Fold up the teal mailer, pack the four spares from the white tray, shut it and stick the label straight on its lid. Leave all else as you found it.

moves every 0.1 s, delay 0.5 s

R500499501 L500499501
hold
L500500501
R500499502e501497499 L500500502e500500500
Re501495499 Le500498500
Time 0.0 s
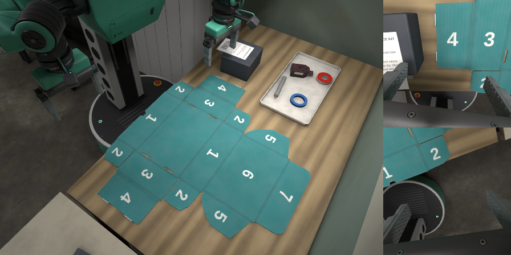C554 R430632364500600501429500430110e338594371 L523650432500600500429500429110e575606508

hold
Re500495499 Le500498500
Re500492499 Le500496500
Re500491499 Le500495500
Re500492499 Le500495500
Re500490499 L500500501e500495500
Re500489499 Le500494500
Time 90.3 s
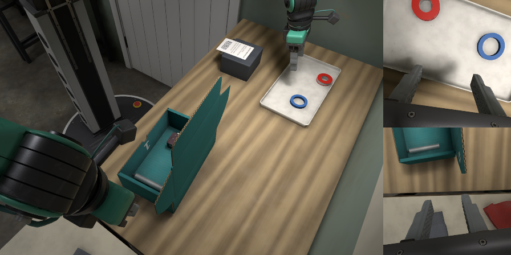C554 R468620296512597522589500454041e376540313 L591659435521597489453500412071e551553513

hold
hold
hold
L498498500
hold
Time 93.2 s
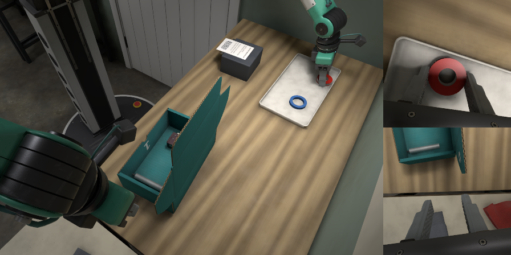C554 R468620296512597523589500454041e376540313 L618678434524596487453500412051e548572493

hold
hold
L478489497
L457481493
L448479492e502479517
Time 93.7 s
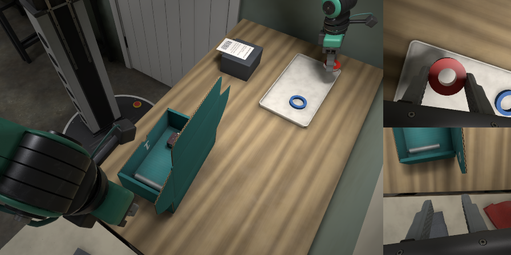C554 R468620296512597522589500454041e376540313 L618662434524596487453500412050e551560501

L447482491500500500500e501483512
L447486490e500489509
L447491490e500494505
L447493490e500498502
L445494491e500500499
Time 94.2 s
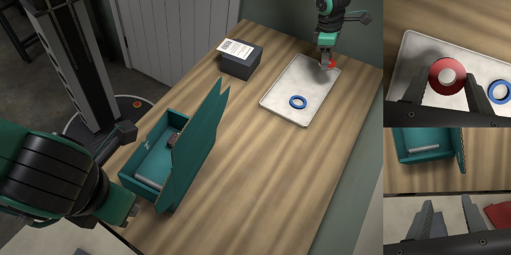C554 R469620296512597523589500454041e376540313 L609658432524596487453500412050e552555506

L445495491e501499493
L446497491
L446498490
L447499489
L447499488e501507478
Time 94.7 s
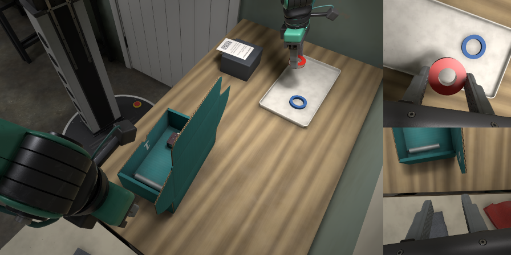C554 R468621296512597523589500454041e376540313 L581652426525596487453500412050e552550511

L448498486e501506473
L448498483e500509468
L449499480e499510463
L452498477
L453498474
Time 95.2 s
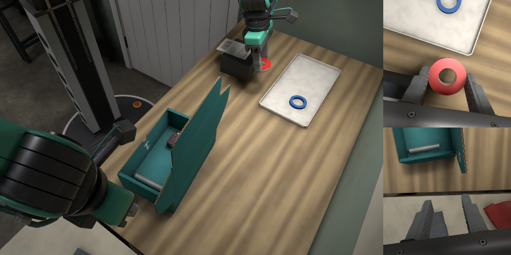C554 R468620296512597523589500454041e376540313 L552651421525596487453500412050e552551507

L455498471e491512452
L457498468e488511450
L460497465e486510451
L462498463e483509451
L465498461
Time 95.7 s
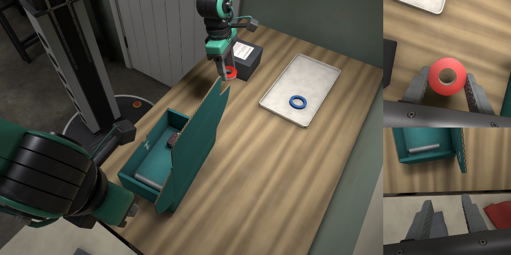C554 R468620296512597523589500454041e376540313 L525650410525596487453500412050e552556490

L466497459
L467499459e475508455
L469499458e472507456
L469501457e470508459
L469504458e467509461
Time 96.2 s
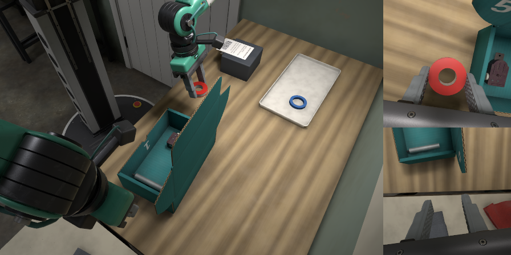C554 R468621296512597523589500454041e376540313 L503650391525596487453500412050e545562464

L470509459e465512464
L474517464e465516470
L483533478e471522482
L493545491e478525493
L500546500
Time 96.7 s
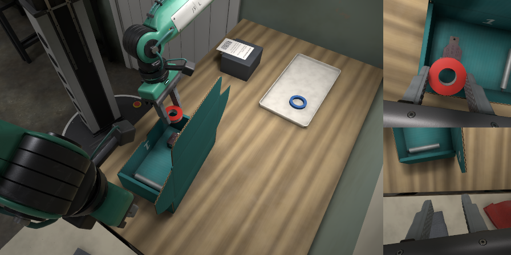C554 R468620296512597523589500454041e376540313 L486650368525596487453501412050e531566440

L501540502
L501531502
L500521502
L500510502
hold
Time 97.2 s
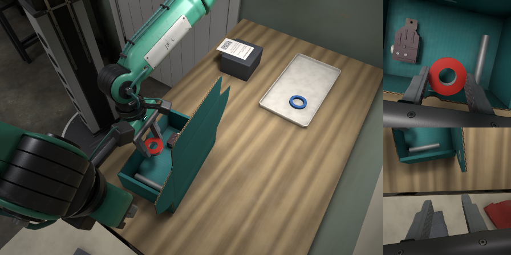C554 R468621295512597523589500454041e376540313 L474664351525596487453501412050e514576426

hold
hold
L500499501
L500499501500500500516
hold
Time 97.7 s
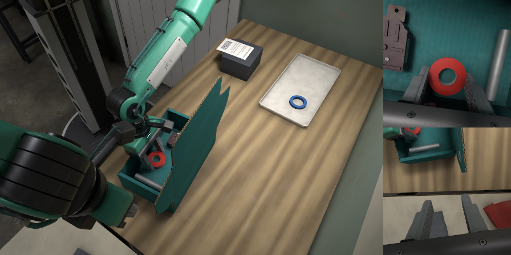C554 R468621296512597523589500454041e376540313 L475679352525596487453500412050e509585427

hold
hold
L500487502e503492497
L500467502e511481497
L501451502e517474499
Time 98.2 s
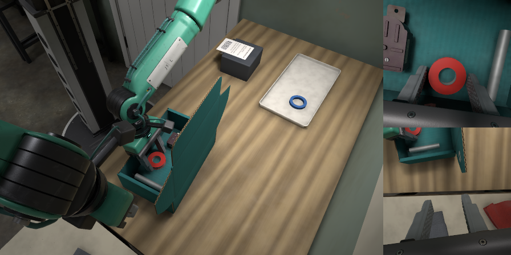C554 R468621296512597523589500454041e376540313 L475679352525596487453500412066e509585427

L503446505e519472501
L510451514e524473509
L519464528e531477520
L526477539
L531488545
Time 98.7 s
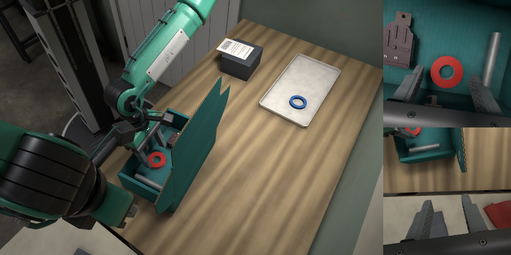C554 R468621296512597523589500454041e376540313 L475670352525596487453500412066e512580427

L532495546e532492540
L533498547e530491542
L533499546500500500503e527492544
L533501546e524494546
L534502544e521494547
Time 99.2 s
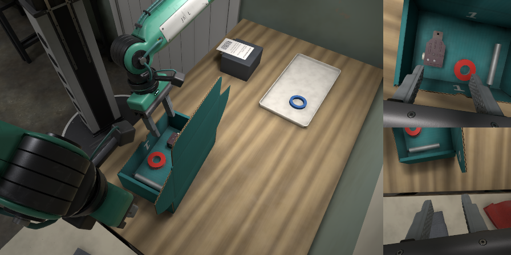C554 R468621296512597523589500454041e376540313 L483650364525596486453500412066e527567435

L537503542e519492549
L540504539e516490548
L543504535e512490546
L546505530501500500503e509491543
L548505525e506491538
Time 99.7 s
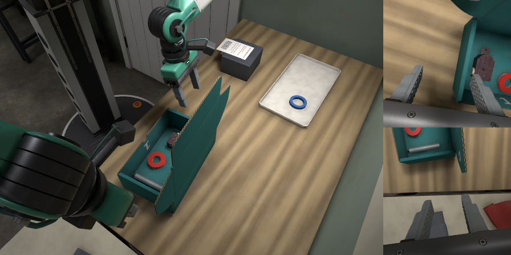C554 R468621296512597523589500454041e376540313 L501649389524596486453499412069e543563459

L551507520e504492532
L553508514e502494524
L553508510500500499503e501495517
L553507506e501495512
L553508504e500499505
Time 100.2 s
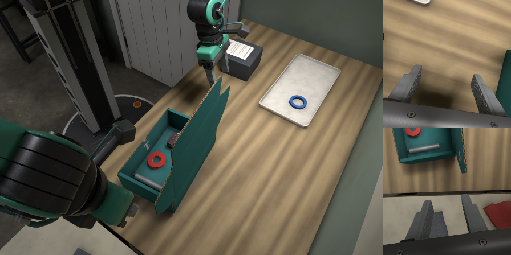C554 R468620296512597523589500454041e376540313 L524652408524596487452500412072e551558486

L554508502
L554508502
L554508502
L541506502e500503491
L519502501
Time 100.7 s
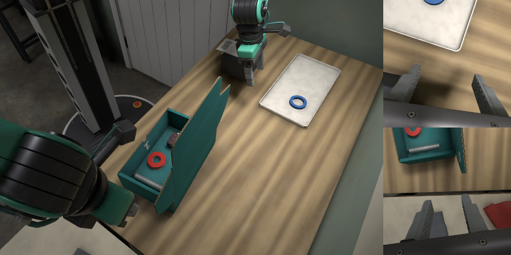C554 R468621296512597523589500454041e376540313 L554657415524596487452500412075e552554499

hold
hold
hold
L509507492
L518516483499499500500
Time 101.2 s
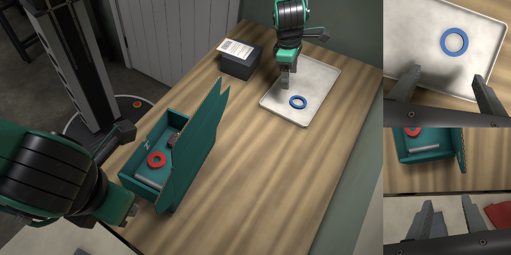C554 R468621296512597523589500454041e376540313 L580661416524596487452500412075e552555499

L519522481
L517524484
L510524491
L503521497e494515481
L500518501
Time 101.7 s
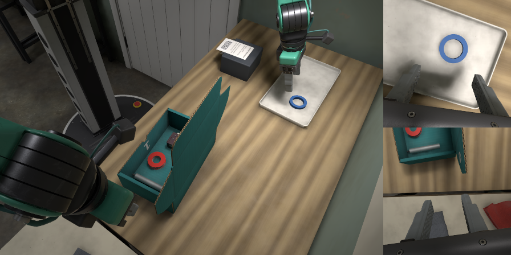C554 R468620296512597522589500454041e376540313 L581662414525596487452501412075e552556496

L499514501
L499508501
hold
hold
L499501500500500500462
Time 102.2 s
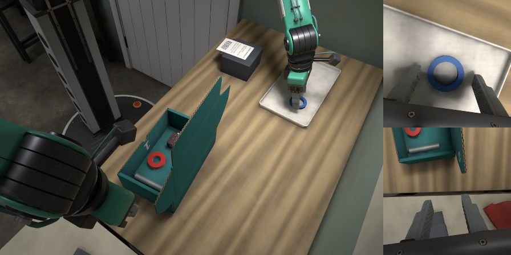C554 R468620296512597523589500454041e376540313 L589676407524596487453500412075e549565485

hold
hold
hold
L498498501
L498484501
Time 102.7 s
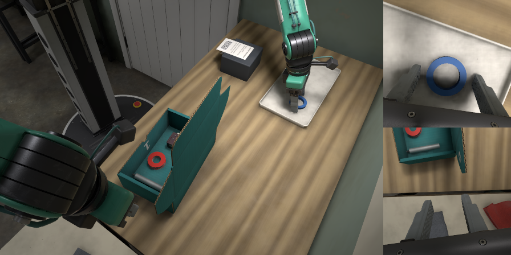C554 R468620296512597523589500454041e376540313 L589679408525596487453500412075e548568483

L499467501
L499457501499500500497
L498460501e506478509
L499475501
hold
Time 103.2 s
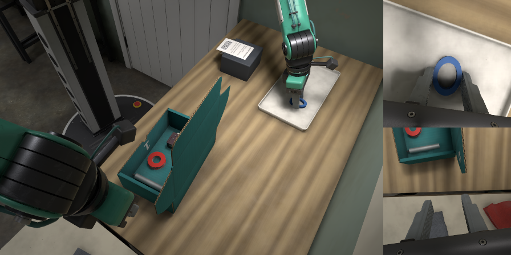C554 R468621296512597523589500454041e376540313 L589679407525596487453500412039e548568483

hold
L499499500
hold
hold
hold
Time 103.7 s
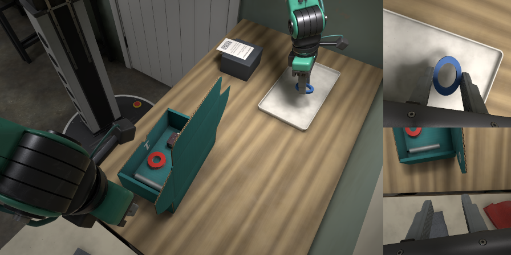C554 R468620296512597522589500454041e376540313 L589662408525596486453499412038e551557489

hold
hold
hold
L499499501
L500499501
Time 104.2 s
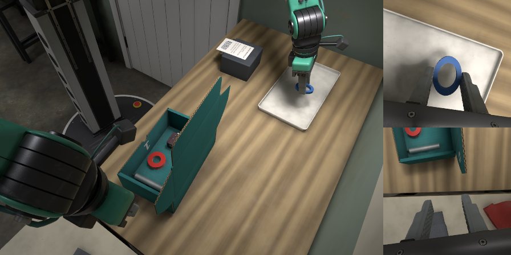C554 R468620296512597523589500454041e376540313 L589662408525596486453499412039e551557489

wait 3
L479488503
L459478505
L450477506
L448482506
L448488506e501494504
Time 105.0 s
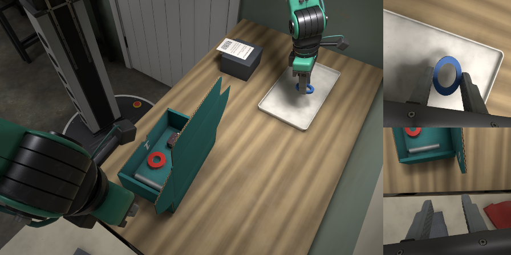C554 R468620296512597523589500454041e376540313 L589662408524596486453499412039e551557489

L448492506e501494500
L446494506e500500497
L446496506
L446497503
L447498498
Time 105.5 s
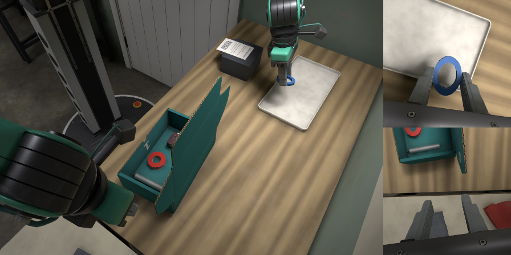C554 R468620296512597523589500454041e376540313 L570654409525596486453499412039e552553497

L448498489e497508469
L451498481e495508460
L455498473501501501500e493509456
L459498468e490510453
L464497462e486511450
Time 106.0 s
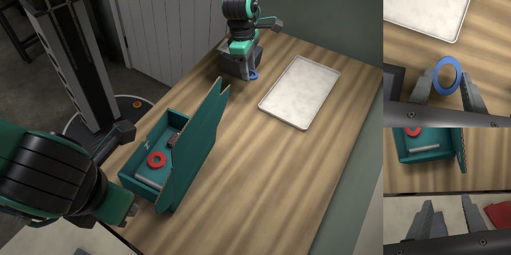C554 R468620296512597523589500454041e376540313 L541651411525596486453499412039e552553496

L469498458e484509451
L473498456e481508452
L476497454e479507454
L478498453e477507456
L479499453e475507458
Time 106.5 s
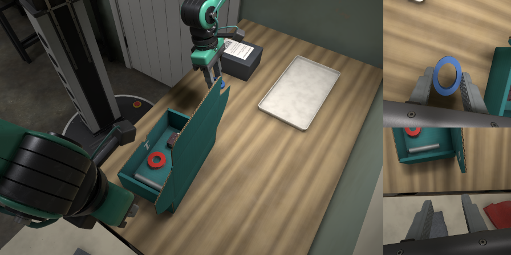C554 R468621296512597523589500454041e376540313 L518651401524596487453500412039e549557476

L479500453e472508459
L480502453e469508460
L480508454e466511462
L481514457e464515466
L487529471e468522476
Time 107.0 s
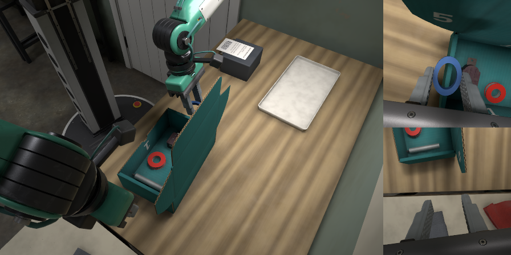C554 R468621296512597523589500454041e376540313 L502650374524596487453500412038e539561451

L495542486e474527487
L499549497e478530494
L501545501
L501535503
L501523502
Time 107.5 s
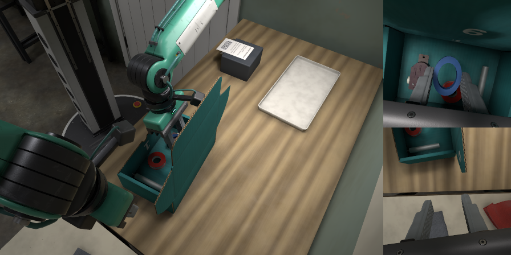C554 R468621296512597523589500454041e376540313 L491654348524596487453500412039e522567430

L500511501
L500503502
hold
hold
hold
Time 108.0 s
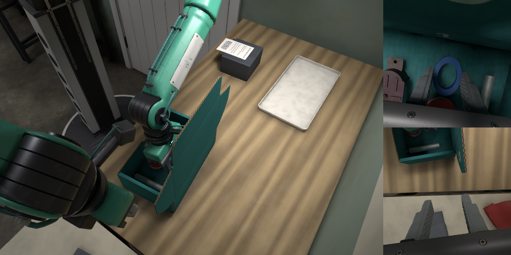C554 R468620296512597523589500454041e376540313 L490676344524596487453500412039e511580426

hold
L501499502
hold
L501499502
hold
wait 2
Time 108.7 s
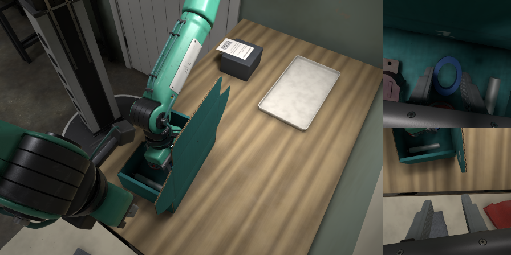C554 R468620296512597523589500454041e376540313 L489679344524596487452500412039e510582426

L500499502500499500532
hold
hold
hold
L500488501
L500467501e512481499
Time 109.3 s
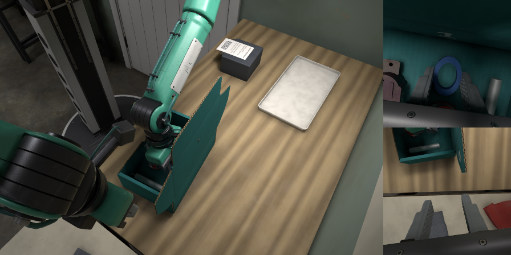C554 R468621296512597523589500454041e376540313 L490679344524596487453500412038e510582426

L501451502500501500494e518471500
L501446504e518470500
L502450509500502500496e520473506
L506457517500505500500e524476513
L508466522500510500497e525478517
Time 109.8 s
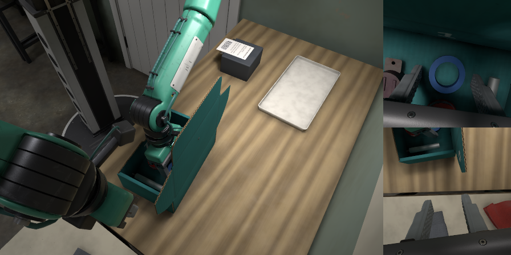C554 R468621296512597523589500454041e376540313 L490676344524596487453500412070e511581427

L508475524500515500500e523481518
L507482523500517500497
L508484523500518500500
L508485524501518500497
L508486525501518500500
